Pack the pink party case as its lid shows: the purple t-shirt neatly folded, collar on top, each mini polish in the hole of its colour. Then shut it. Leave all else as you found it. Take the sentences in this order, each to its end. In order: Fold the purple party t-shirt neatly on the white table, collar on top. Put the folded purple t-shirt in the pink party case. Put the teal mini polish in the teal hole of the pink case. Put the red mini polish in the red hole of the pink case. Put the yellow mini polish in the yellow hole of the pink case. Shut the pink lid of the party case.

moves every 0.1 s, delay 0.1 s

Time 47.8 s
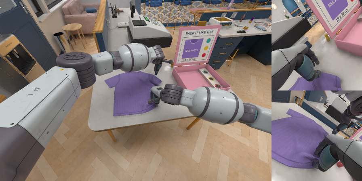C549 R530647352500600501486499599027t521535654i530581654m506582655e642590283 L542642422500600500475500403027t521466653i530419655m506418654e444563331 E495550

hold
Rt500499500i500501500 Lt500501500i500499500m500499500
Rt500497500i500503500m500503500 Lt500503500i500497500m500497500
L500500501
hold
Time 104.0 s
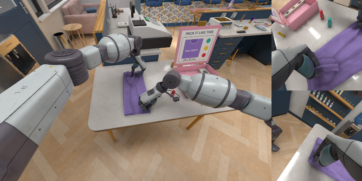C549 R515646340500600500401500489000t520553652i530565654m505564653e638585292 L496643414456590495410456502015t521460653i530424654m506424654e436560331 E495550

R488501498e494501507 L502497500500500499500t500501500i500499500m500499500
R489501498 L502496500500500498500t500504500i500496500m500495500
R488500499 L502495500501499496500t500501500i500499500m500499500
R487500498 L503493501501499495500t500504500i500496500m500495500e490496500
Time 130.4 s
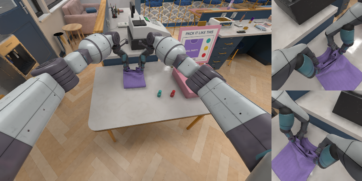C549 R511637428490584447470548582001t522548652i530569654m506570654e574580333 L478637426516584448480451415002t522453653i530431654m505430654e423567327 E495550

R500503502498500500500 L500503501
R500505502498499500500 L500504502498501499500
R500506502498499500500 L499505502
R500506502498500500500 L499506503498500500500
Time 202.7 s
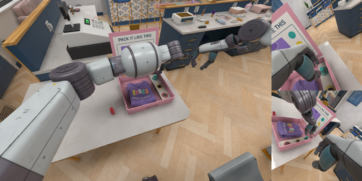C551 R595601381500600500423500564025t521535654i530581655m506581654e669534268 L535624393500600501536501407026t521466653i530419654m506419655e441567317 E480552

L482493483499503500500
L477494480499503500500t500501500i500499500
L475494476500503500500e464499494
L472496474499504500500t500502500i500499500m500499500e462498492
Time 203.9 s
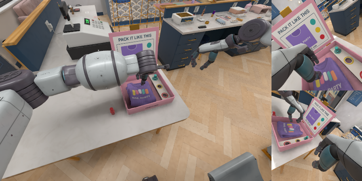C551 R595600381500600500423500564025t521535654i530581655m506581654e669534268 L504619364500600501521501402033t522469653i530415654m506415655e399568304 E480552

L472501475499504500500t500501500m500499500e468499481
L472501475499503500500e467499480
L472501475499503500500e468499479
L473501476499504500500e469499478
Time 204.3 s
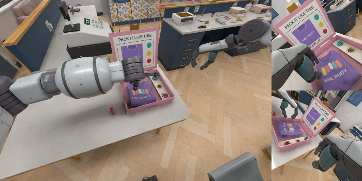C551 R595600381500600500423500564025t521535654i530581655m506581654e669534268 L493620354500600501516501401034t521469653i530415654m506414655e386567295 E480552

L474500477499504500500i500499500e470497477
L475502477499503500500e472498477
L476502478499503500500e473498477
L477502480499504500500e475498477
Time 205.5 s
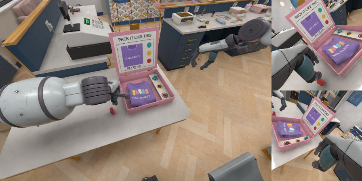C551 R595600381500600500423500564025t521535654i530581655m506581654e669534268 L469622332500600500503500400036t521470653i530414654m506414655e360566269 E480552

L490509490500501500500
L491509492e492499487
L492509492499502500500
L493509493
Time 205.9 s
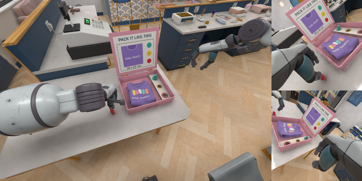C551 R595601381500600500423500564025t521535654i530581655m506581654e669534268 L466626328500600500502500400036t521470653i530414654m506413655e356567264 E480552

L494510493500501500500
L494508495500501500500
L495508495
L496505497
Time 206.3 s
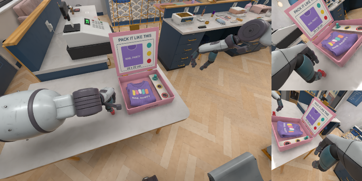C551 R595601381500600500423500564025t521535654i530581655m506581654e669534268 L463629326500600500500500400036t521470653i530414654m506413655e354568260 E480552

hold
L500500500
hold
hold
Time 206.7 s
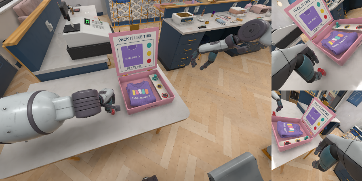C551 R595601381500600500423500564025t521535654i530581655m506581654e669534268 L463630325500600500500500400036t521470653i530414654m506413655e354568259 E480552

L500502500m500501499
L500505500t500499500
L500507500t500497500i500502500m500502500
L500508500t500499500i500501500m500501500
L500509500t500499500i500501500m500500501
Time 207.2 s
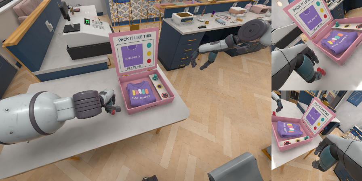C551 R595601381500600500423500564025t521535654i530581655m506581654e669534268 L463632326500600500500500400033t521469653i530415654m506415654e354570259 E480552

L500510499t500495499i500503499m500501499
L500510500t500501500i500501500m499500500
L500510500t500497500i500502500m500502500e500503500
L500510500t500502501i500499501m500500501e500502500
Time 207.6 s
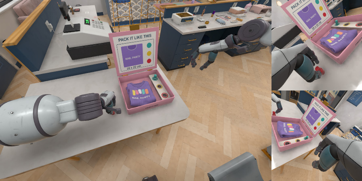C551 R595601381500600500423500564025t521535654i530581655m506581654e669534268 L463636325500600500500500400030t522467653i530417654m506416654e355572258 E480552

L500509500t500499500i500501500
L500507500t500501500i500499500m500501500
L500506500i500501500m500501500
Li500499500
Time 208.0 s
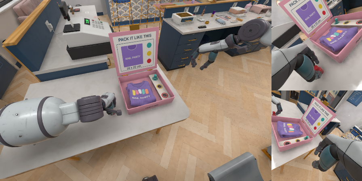C551 R595601381500600500423500564025t521535654i530581655m506581654e669534268 L463639325500600500500500400030t521467653i530417654m506416655e355573258 E480552

L500501500i500500501
Li500499500
Li500501500
hold
Lt500498501i500505500m500504500
Lt500496501i500505500m500506500
Lt500496500i500506500
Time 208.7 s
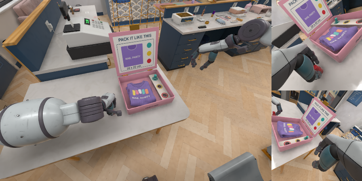C551 R595601381500600500423500564025t521535654i530581655m506581654e669534268 L463640325500600500500500400027t521467653i530419655m506419655e355573258 E480552

Lt500494500i500506500m500506500
Lt500494500i500506500m500506500
Lt500495500i500506500m500506500
Lt500498500i500506500m500503500
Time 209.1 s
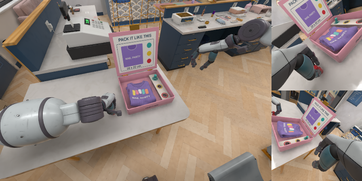C551 R595601381500600500423500564025t521535654i530581655m506581654e669534268 L463640325500600500500500400014t522461654i530426655m506425655e355573258 E480552

Lt500500499i500506499m500500499
Lt500496499i500502499m500503499
Lt500491498i500502499m500504499
Lm500504499
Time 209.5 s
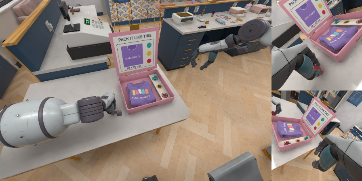C551 R595601381500600500423500564025t521535654i530581655m506581654e669534268 L463640325500600500500500400012t522460654i530429655m506427655e355573258 E480552

Li500503499
hold
hold
hold
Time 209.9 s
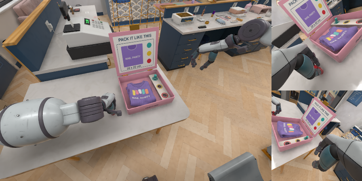C551 R595601381500600500423500564025t521535654i530581655m506581654e669534268 L463640325500600500500500400011t522459654i530429655m505427655e355573258 E480552

hold
L500494500
L500487500
L500482501
L500482501
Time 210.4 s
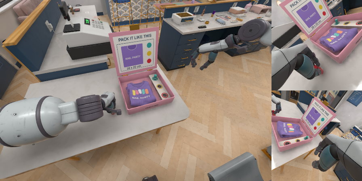C551 R595601381500600500423500564025t521535654i530581655m506581654e669534268 L463636325500600500500500400011t522459654i530430655m505427655e354572258 E480552

L500481501e498488505
L501481501e499487506
L501481501e500488506
L502481502e501490506
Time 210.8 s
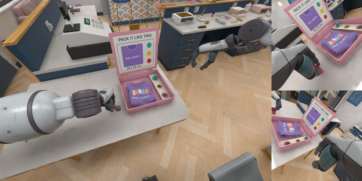C551 R595600381500600500423500564025t521535654i530581655m506581654e669534268 L463627326500600500500500400010t522459654i530429655m505427655e354567260 E480552

L505482504500499500500e504492510
L510482507500498500500e509493517
L516482509500497500500e514496523
L521483511500497501500e519497529
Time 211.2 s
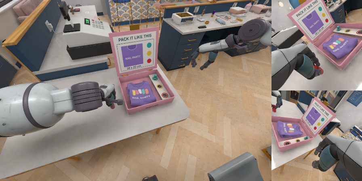C551 R595600381500600500423500564025t521535654i530581655m506581654e670534268 L468620329500600500503500400010t522459654i530430655m505427655e357564266 E480552

L525485512500497501500e522497532
L526488512500497500500e524498531
L526494510500497500500e524501529
L526498510500497500500e525504527
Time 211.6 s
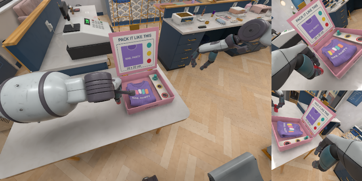C551 R595601381500600500423500564025t521535654i530581655m506581654e669534268 L477616333500600500507500400010t522459654i530429655m505427655e366564278 E480552

L526500509500497500500e526505526
L527499510501497500500e527505525
L528500509501497500500e528505524
L529500510501497500500e530505524
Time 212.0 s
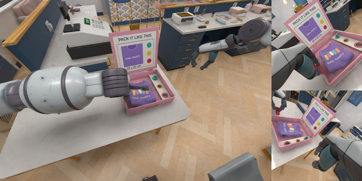C551 R595600381500600500423500564025t521535654i530581655m506581654e669534268 L488615337500600500511500401010t522459654i530429655m505427655e377565289 E480552

L529500510500497500500e531504523
L529500510500497500500e532504522
L530499511500497500500e532503521
L531501511501497500500e533504520
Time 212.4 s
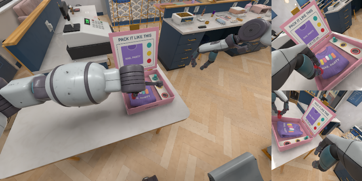C551 R595600381500600500423500564025t521535654i530581655m506581654e669534268 L500616341500600500516500401010t522459654i530430655m505427655e390567298 E480552

L531500511501497500500e534504519
L530500510500497500500e533503518
L530499510500497500500e533502517
L530500511501497500500e533502515
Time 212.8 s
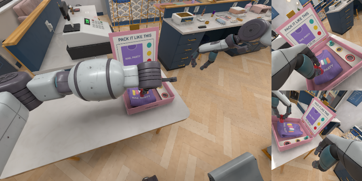C551 R595600381500600500423500564025t521535654i530581655m506581654e669534268 L512615345500600500520500402010t522459654i530429655m505427655e403568305 E480552

L530499511501497500500e533502513
L529500510500497500500m501505498e532502512
L528500510500497500500e531501511
L528501509501497500500e531501510
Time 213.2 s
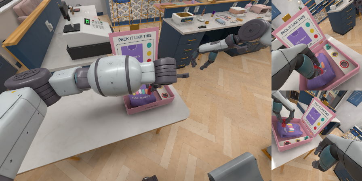C551 R595601381500600500423500564025t521535654i530581655m506581654e669534268 L524616350499600499524500403011t522459654i530430655m506427655e416569310 E480552

L529501509501497500500e532501509
L530502508501497500500e532502508
L530503509501497499500e533502507
L530505508501497499500e532503506
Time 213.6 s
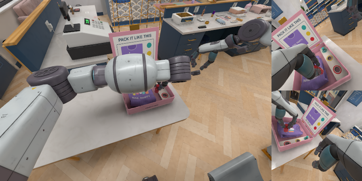C551 R595601381500600500423500564025t521535654i530581655m506581654e669534268 L537617354500600500529500404011t522459654i530430655m506427655e430570314 E480552

L528506506500498500500e530503505
L525507505500498500500i499504499e528504503
L521507504501498500500e523504502
L517508503501498500500e518504501
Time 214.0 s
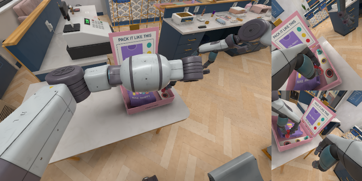C551 R595600381500600500423500564025t521535654i530581655m506581654e669534268 L546619356500600500532500405011t522459654i530430655m506427655e441571315 E480552

L511509502500498500500i500503499e513505500
L507509501e508505499
L505513500500499499500e505506498
L504515500
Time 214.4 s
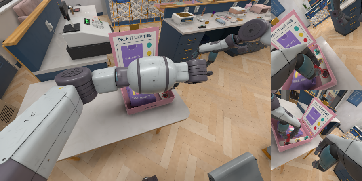C551 R595600381500600500423500564025t521535654i530581655m506581654e669534268 L550623356500600500534500406011t522459654i530430655m506427655e445573315 E480552

L502517500
L501516500
L501510500
hold
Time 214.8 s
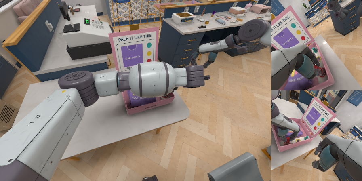C551 R595601381500600500423500564025t521535654i530581655m506581654e669534268 L551630356500600500534500406011t522459654i530430655m506427655e446576314 E480552

hold
hold
L499500500
L498501500
hold
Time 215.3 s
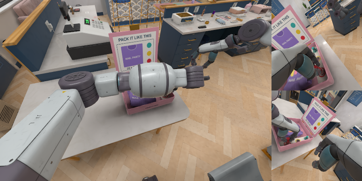C551 R595601381500600500423500564025t521535654i530581655m506581654e669534268 L550630356500600500534500406011t522459654i530430655m506427655e446577314 E480552

L498502500
hold
L498502500
L499503500
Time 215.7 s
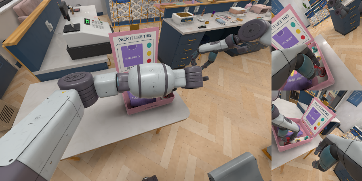C551 R595601381500600500423500564025t521535654i530581655m506581654e669534268 L550630356500600500534500406011t522459654i530430655m506427655e445577314 E480552

L499504500
L500504500
L500504500
L500505500
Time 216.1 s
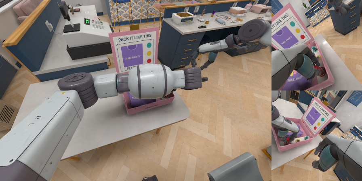C551 R595601381500600500423500564025t521535654i530581655m506581654e669534268 L550632356500600500534500406011t522459654i530430655m506427655e445578314 E480552

L500506500
L500506500
L500507500
L500506500e500499500
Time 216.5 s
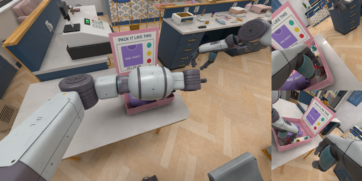C551 R595601381500600500423500564025t521535654i530581655m506581654e669534268 L550635356500600500534500406011t522459654i530430655m506427655e445579313 E480552

L500507500
L500506500
L500507499
L500505500
